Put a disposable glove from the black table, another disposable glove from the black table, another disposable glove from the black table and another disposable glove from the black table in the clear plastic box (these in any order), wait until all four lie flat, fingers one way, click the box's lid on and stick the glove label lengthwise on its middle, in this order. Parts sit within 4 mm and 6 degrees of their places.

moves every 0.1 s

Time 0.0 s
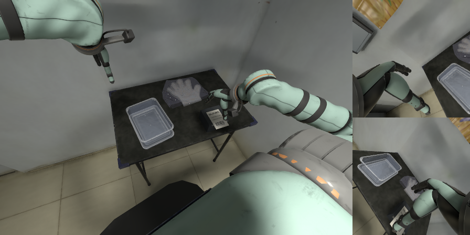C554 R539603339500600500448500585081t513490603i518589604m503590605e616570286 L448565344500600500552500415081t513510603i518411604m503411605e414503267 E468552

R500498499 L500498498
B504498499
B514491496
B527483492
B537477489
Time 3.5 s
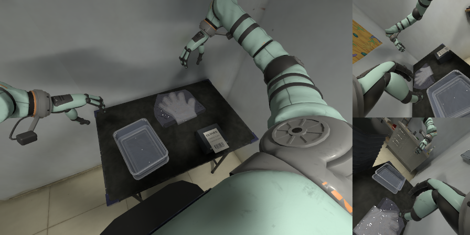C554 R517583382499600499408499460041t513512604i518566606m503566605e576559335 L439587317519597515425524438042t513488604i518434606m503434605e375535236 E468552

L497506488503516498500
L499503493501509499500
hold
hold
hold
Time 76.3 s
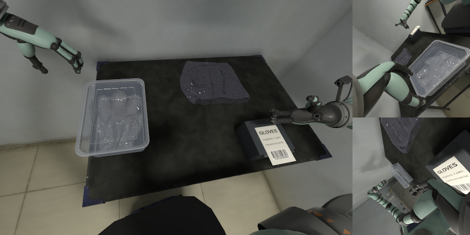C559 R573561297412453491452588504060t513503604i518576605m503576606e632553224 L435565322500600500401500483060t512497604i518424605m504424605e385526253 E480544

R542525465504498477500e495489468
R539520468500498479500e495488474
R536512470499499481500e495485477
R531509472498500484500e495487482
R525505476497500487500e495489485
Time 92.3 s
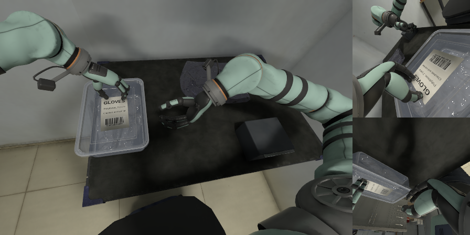C560 R498574299401502486507591458018t513524604i518554605m503554605e609561293 L461589322500600500401500489037t513486605i518436606m504437606e393539264 E480544

Li500497500
R500499500 Lt501500500m500500499
Lt500497500
Li500498500
L500500498t500496500
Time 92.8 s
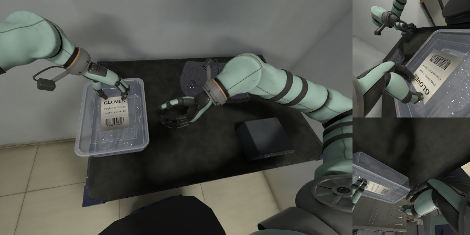C560 R499574299401502486507591458018t513524604i518554605m503554605e609561293 L460589321500600500401500489038t512487605i518435605m504437605e393539263 E480544

L501494496t500496500i500499500
L502491491t500496500
L503493481t500499500i500502500m500500501
L503499478
L501506486i500502500
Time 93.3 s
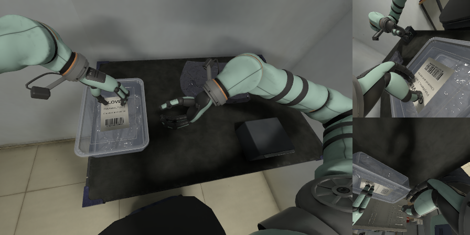C560 R499573299401502486507591458018t513524604i518554605m503554605e609561293 L462588314500600501401500489035t513483605i518436605m504437606e390537260 E480544

L500508494
L500504498i500501500
L500500498
L500494496
L501491490
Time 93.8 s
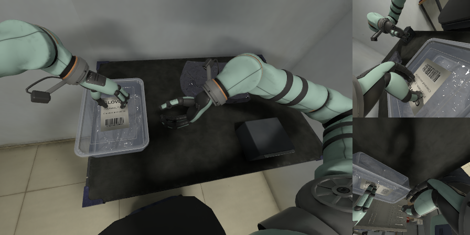C560 R499574299401502486507591458018t513524604i518554605m503554605e609561292 L462588312500600500401500489034t512484605i518437605m504437606e389537259 E480544

L503494481e495492494
L504500478
L502505486
L500508495
hold
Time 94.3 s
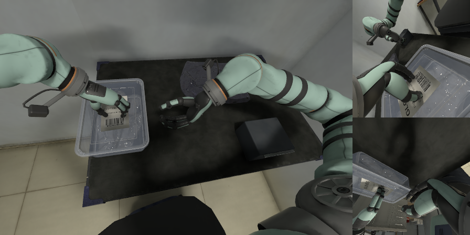C560 R499574299401502486507591458018t513524604i518554605m503554605e609561293 L463589306500600501401500489034t512484605i518438605m504438605e387536257 E480544

L500500498
L500494496
L501491491
L503494482
R500498498 L504500479
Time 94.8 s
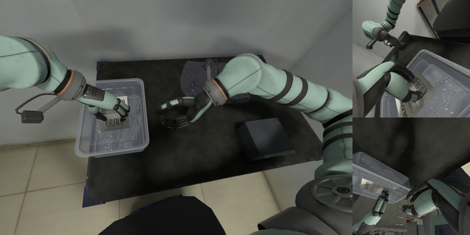C560 R499574299401502486507591458018t513524604i518554605m503554605e609561293 L464587301500600501401500489034t512484605i518437605m504437606e385534255 E480544

L502506486
L500507495
L500504499
hold
hold
L499492499t500501500i500498500m499498500
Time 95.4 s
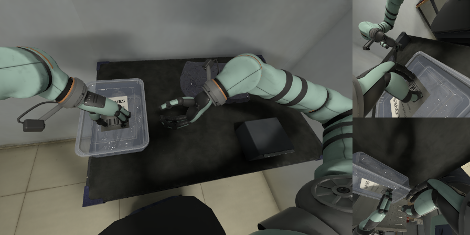C560 R499574299401502486507591458018t513524604i518554605m503554605e609561293 L464589299500600500401500489034t512484604i518438605m504438605e384535254 E480544

L498480499t501508500i500491500m499491500
L494469499t500513500i500487500m500487500
L487463499
L476466499
L465472500
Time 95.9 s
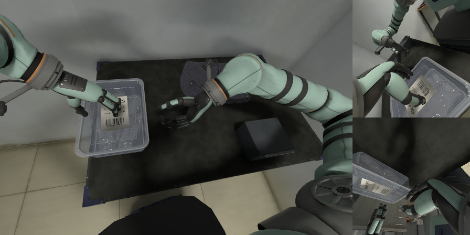C560 R499574299401501486507591458018t513524604i518554605m503554605e609561293 L458574299500600501401500489059t512496605i518425605m503425606e381527248 E480544

L460475501e489487478
L461476501e491489480
L469480500
L478486499
L488492499
